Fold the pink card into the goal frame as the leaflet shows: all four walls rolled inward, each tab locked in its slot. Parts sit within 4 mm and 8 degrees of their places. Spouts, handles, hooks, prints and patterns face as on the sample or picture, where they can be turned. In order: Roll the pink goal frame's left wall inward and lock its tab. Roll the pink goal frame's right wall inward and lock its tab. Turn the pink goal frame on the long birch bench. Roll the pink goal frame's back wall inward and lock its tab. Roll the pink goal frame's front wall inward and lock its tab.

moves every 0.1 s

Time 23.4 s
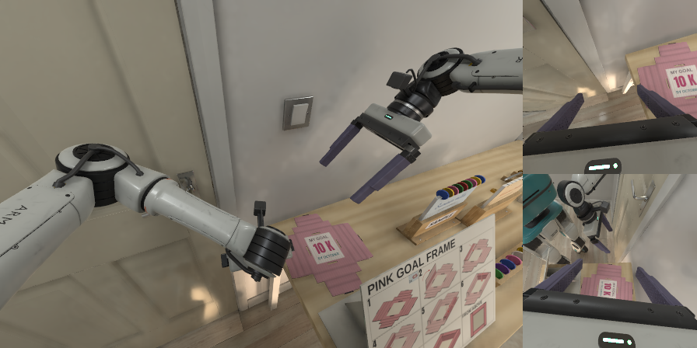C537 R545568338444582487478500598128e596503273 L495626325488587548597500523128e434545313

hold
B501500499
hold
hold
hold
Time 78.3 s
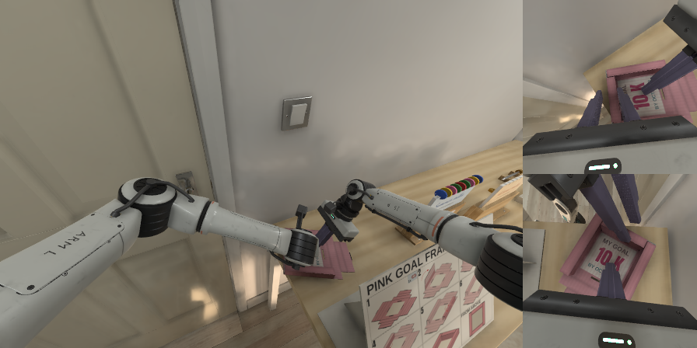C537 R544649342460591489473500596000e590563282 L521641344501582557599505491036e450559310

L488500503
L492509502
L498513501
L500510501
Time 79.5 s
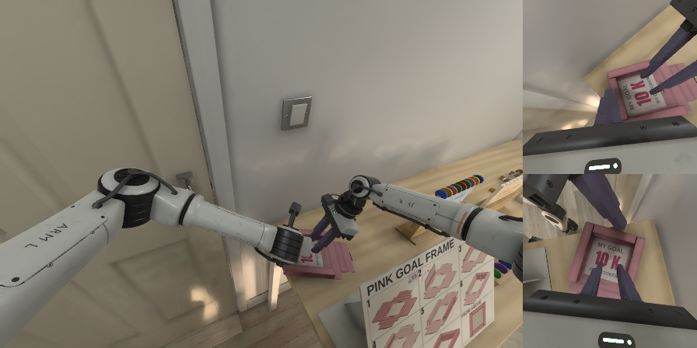C537 R544643342462593495495503600034e598556279 L519639344509582557598504479000e443556311

R513491503498518497500 L509498498501512499500
R515494503498518497500 L509499498501512498500
R515495503497518497500 L509500497501513498500
R516497503497518497500 L509500498501513498500
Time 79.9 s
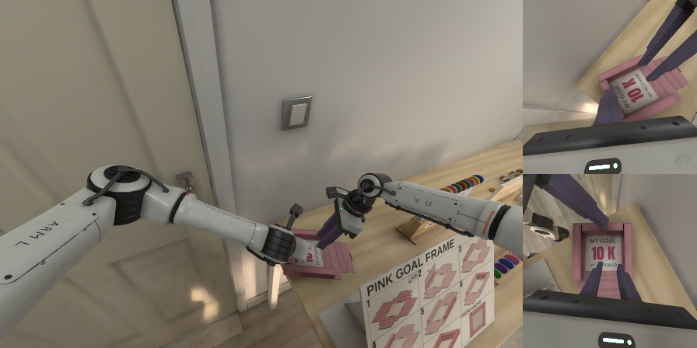C537 R550639343467594503524506597034e603551277 L523638343522581555592502461000e439554311

R516498503498518497500 L509501498501512498500
R517499503498518497500 L510501497501512499500
R517500502498518497500 L509501497501512499500
R517500503498518496500 L508501498501512498500
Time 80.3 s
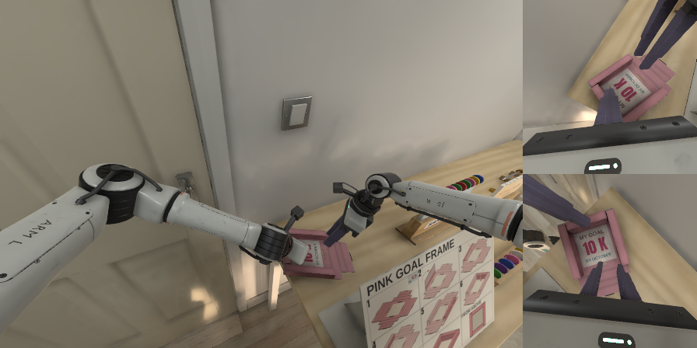C537 R558638345473596509553507585034e607549275 L528638341535579550581501442000e436554311

R517500503498518496500 L509501497501513498500e496494501
R517501502498518497500 L509502497501513498500e497494501
R518501502498519497500 L509502498501512498500e496497500
R518501503498519497500 L508503498501512499500
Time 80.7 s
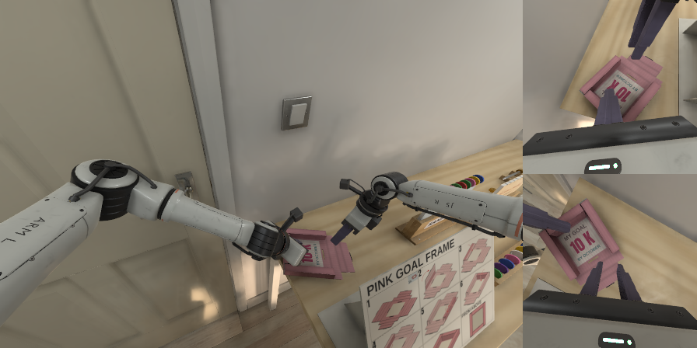C537 R566638346481598512575506566034e608546274 L532639340546577543569500427000e434552311

R517501503498518497500 L507504497501512499500
R518501502498518496500 L507505497500512498500
R518501502498518496500 L506506498500512498500
R517501502498518497500 L505507499501513498500
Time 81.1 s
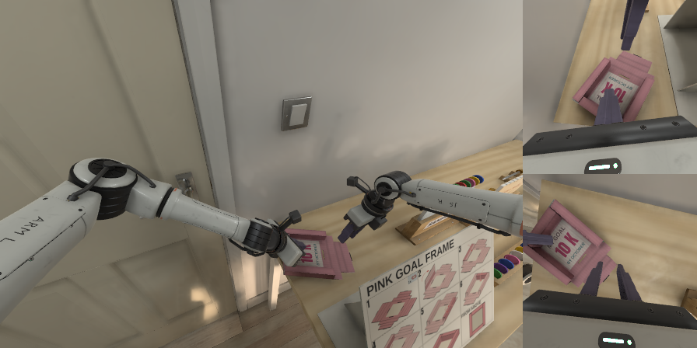C537 R573639347489599513589504545034e608545274 L534641339554576536556499417000e433551311

R518501502498518497500 L503508498501513499500
R518501501498518496500 L502508498501512499500e500500500
R517501501498518496500 L501508499501512498500e500501500
R517501502498518497500e495495504 L499510499501511498500e504498501
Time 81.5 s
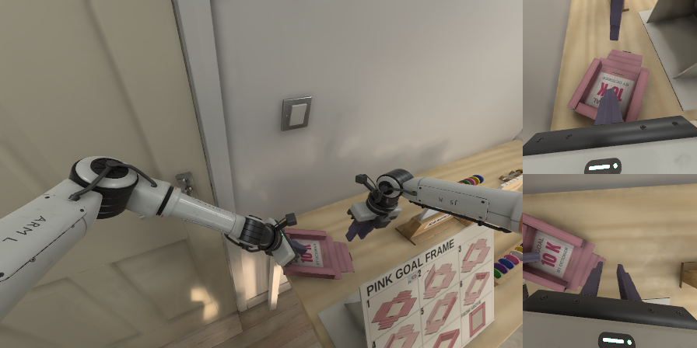C537 R581639347499599512599500515034e608544275 L536645339563574524536500407000e434551312

R518501502498518497500 L500509500501508499500e507499501
R517500501498517497500 L501509500e506503500
R510500500498510498500 L501508500500501500500e503506499
R503500500499503499500 L500508500
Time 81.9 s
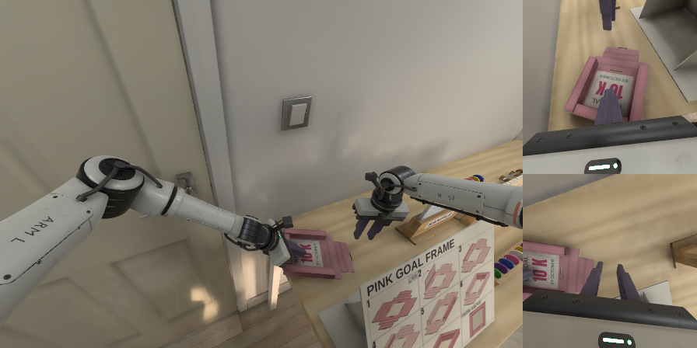C537 R588639348505600508600496492034e605542276 L536649339565573520529500404000e436551312

L499506503
L500506506
L501506513
L502506518
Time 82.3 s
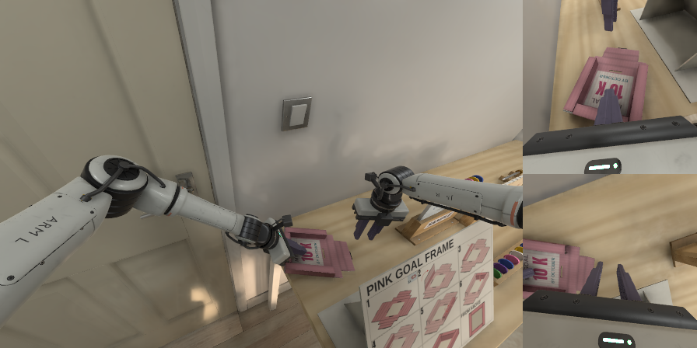C537 R588639348505600508600496492034e605543277 L537649341566572520529500404000e439550312

L502506520
L502506519
L501506516
L500507511
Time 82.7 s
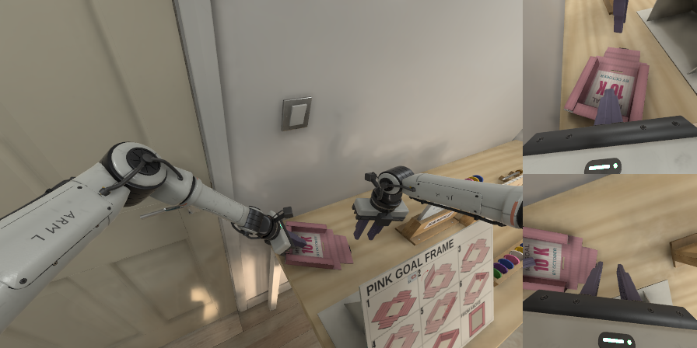C537 R588639348505600508600496492034e605543277 L538649348566572519528500404000e448544312

L499509505
L498512500
hold
hold
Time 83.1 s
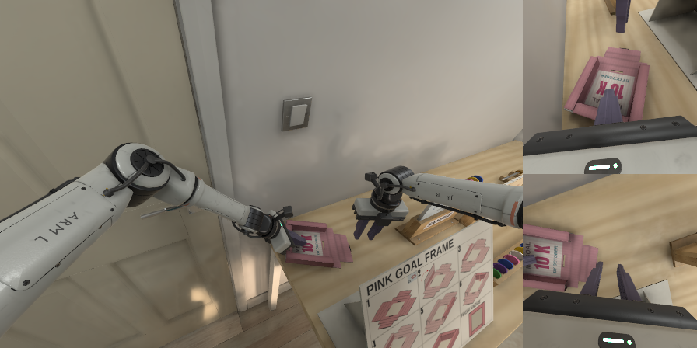C537 R588639348505600508600496492034e606543277 L539649349567572520529500404000e449545313

hold
hold
R501502502
hold
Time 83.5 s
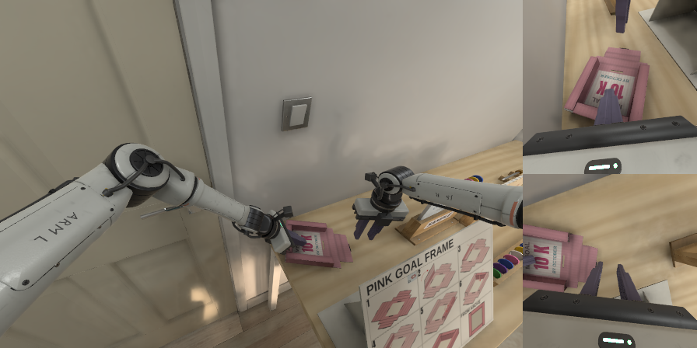C537 R588639348505600508600496492034e605543277 L538649349567572520529500404000e449545313

R500502502500500500500
hold
hold
R501510499500501500500
R502518498
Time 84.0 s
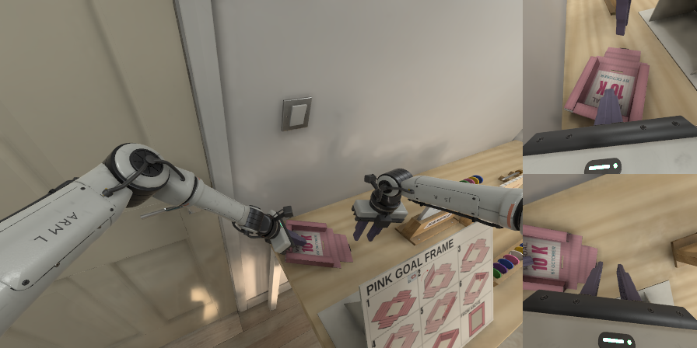C537 R588641348505600508599496491034e605544277 L539649349567572520529500404000e449545313

R502519499500501500500
R502516500500502500500
R502514499
R501513499
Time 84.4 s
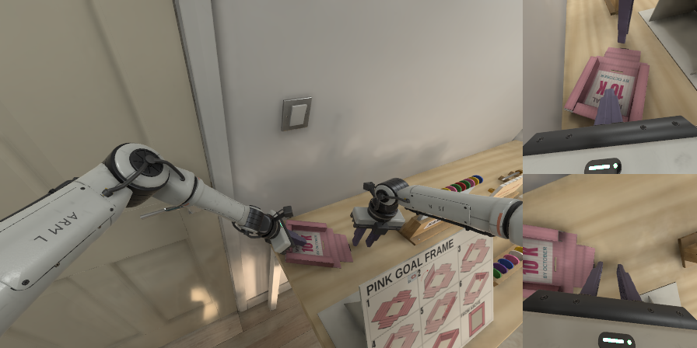C537 R589649347506600508599495489034e604547277 L538649349567572520529500404000e448545313

R497511500
R493508502
R491504503
R492502502
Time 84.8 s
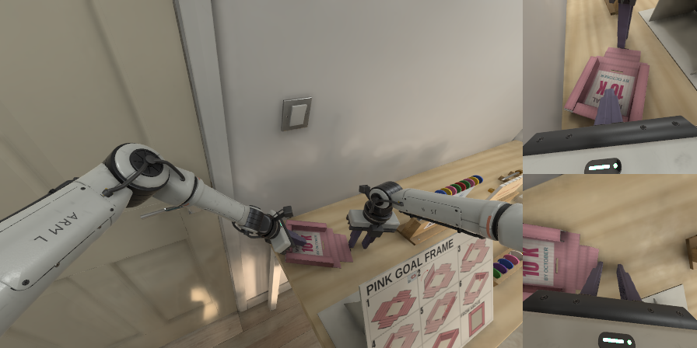C537 R587651347506599508599495489033e603549278 L538649349567572520529500404000e449545313

hold
R496502502500500501500
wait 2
R496499501
R496494501
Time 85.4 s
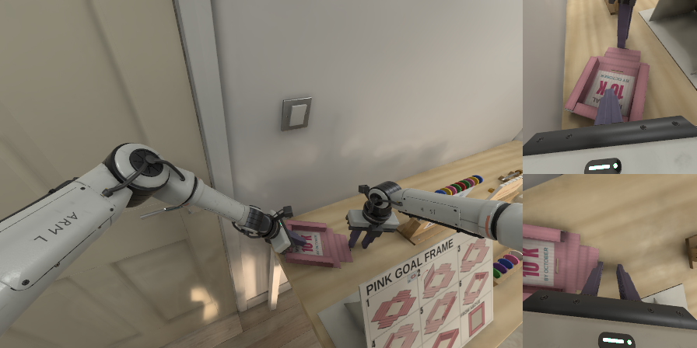C537 R586651347506599508599495489033e602549279 L538649349567572520529500404000e448545313

R495490502
R494488502
R492487502500500500500
R490487502500500498500
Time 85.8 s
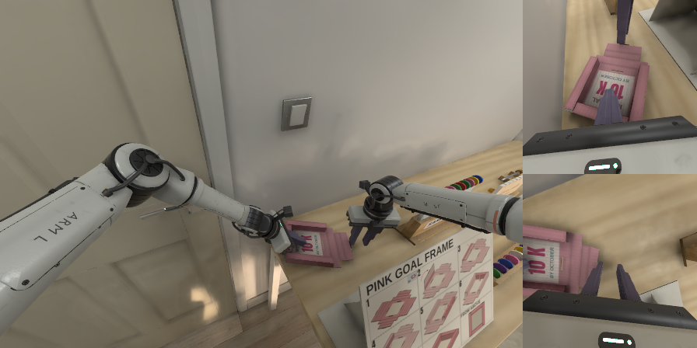C537 R586646347507599508599494488033e603546278 L538649349567572520529500404000e448545313

R487487503499500497500
R484489503499500498500
R480492503500500498500
R477496504
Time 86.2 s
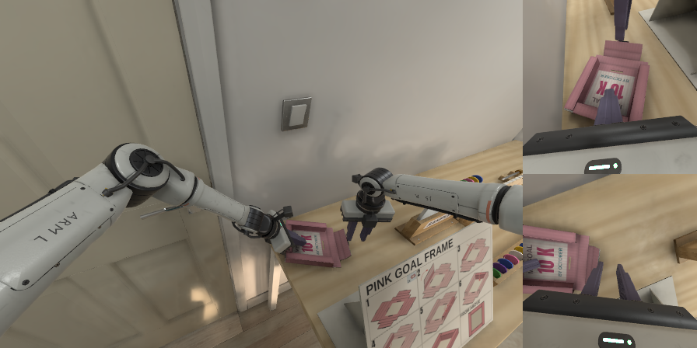C537 R582641348513599507599488488032e600542281 L538649349567572520529500404000e448545313

R475500504
R477501504
R490494502500500503500
R504487500500500506500
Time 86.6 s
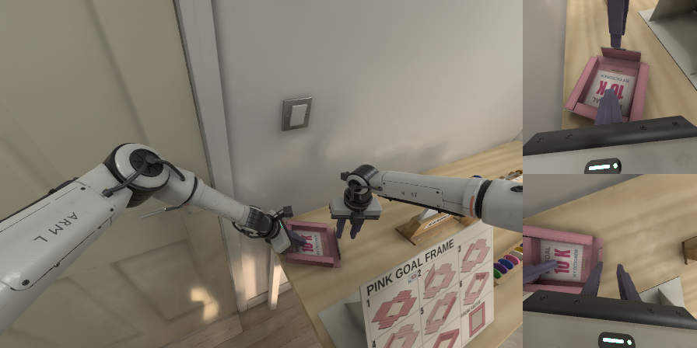C537 R573639349513599508599488488034e597541283 L539649349567572520529500404000e449545313

R509496500500500508500
R507515500500500507500
R500529501501500507500
R494530502501500506500
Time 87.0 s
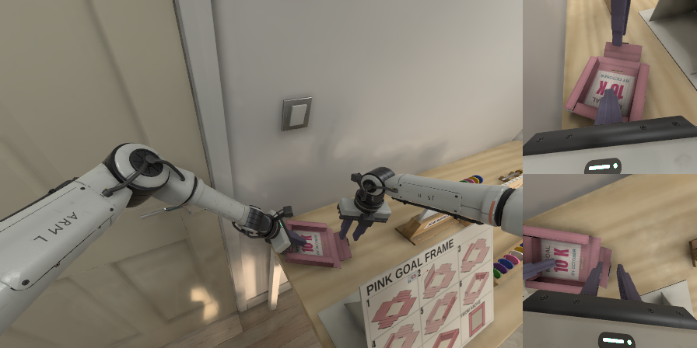C537 R576640348502600508599498488034e602545280 L538649349567572520529500404000e448545313

R489514502
R485496503500500499500
R483492504500500495500
R483498503499500492500
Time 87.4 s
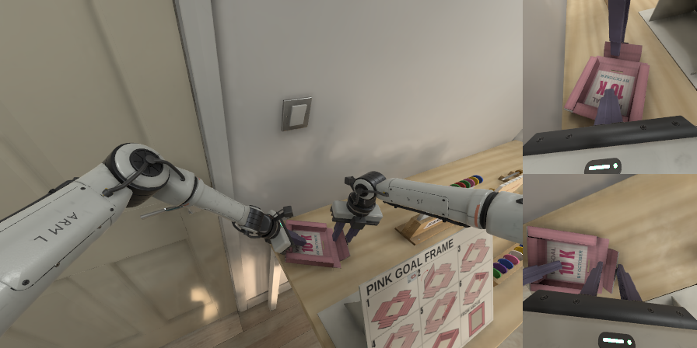C537 R570644349502600509599499488034e598546282 L538649349567572520529500404000e448545313

R489503502498500491500
R498506501498500490500
hold
R501503501500500498500
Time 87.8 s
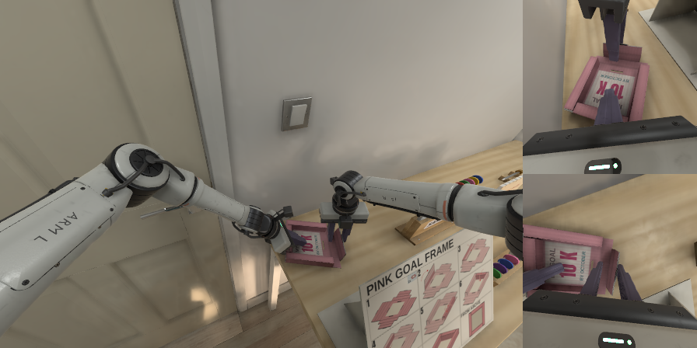C537 R567644349515599507598486488034e590546286 L539649349567572520529500404000e449545313

hold
R499502501500500500466
hold
hold
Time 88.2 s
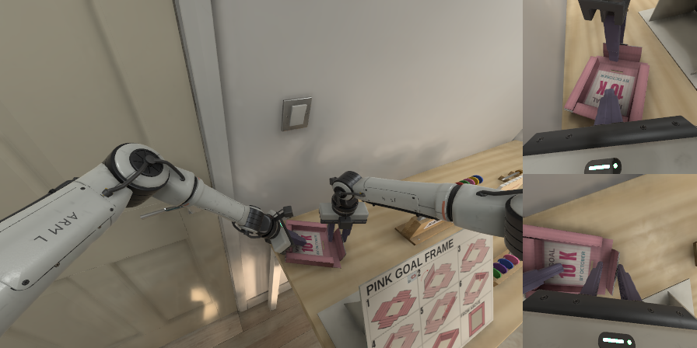C537 R567644350515599507598486488034e590546286 L538649349567572520529500404000e448545313

R500502501
hold
hold
hold
hold
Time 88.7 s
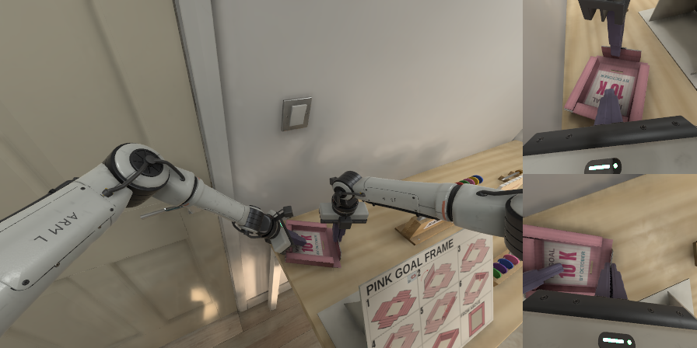C537 R567644350515599507598486488002e590546286 L538649349567572520529500404000e448545313

R493496502499500496500
R487490503499500491500
R485487503498500489500
R488486502498500490500
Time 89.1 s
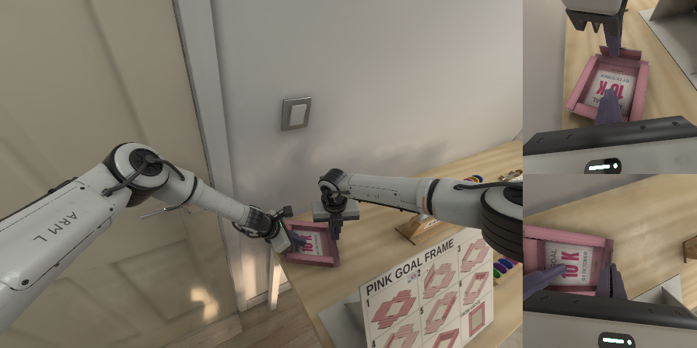C537 R564641350528596506596473489002e582544289 L538649349567572520529500404000e448545312

R498497501499500492500
R510510500499500492500
R518517499499500491500
R521520499499500492500
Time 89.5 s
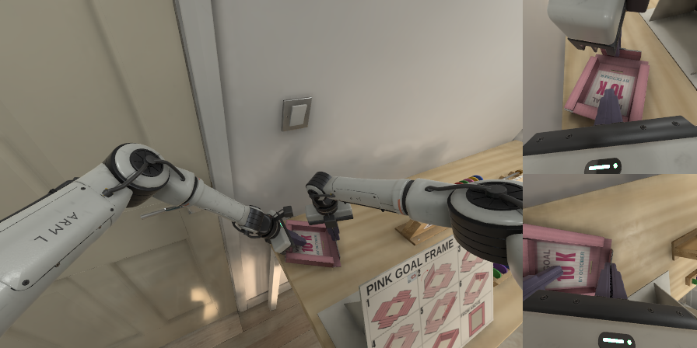C537 R567643350540592504591461489002e575547291 L539649349567572520529500404000e449545313

R520522499
R517522499500500499500
R506510500500500505500
R497493501501500509533
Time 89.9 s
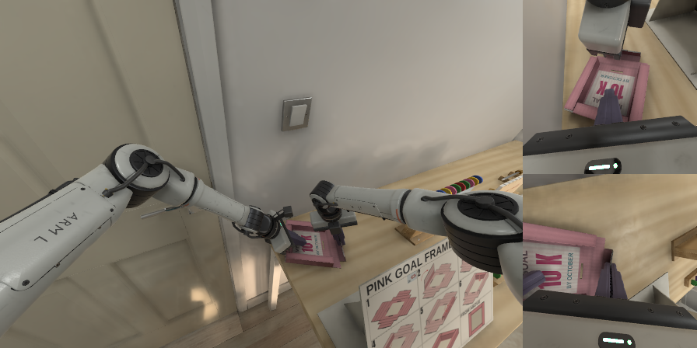C537 R572649349542591504590459489002e577550290 L538649349567572520529500404000e448545313

R496490501501500507500
hold
hold
hold
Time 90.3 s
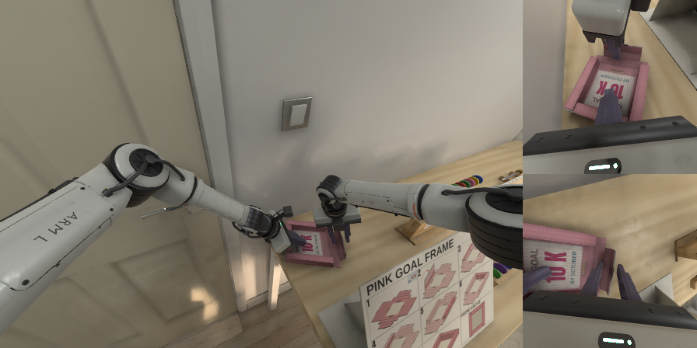C537 R571645349535594505593466489035e581547289 L538649349567572520529500404000e448545313

hold
hold
hold
R500488502500500508500
R501476502501500516500e535479489
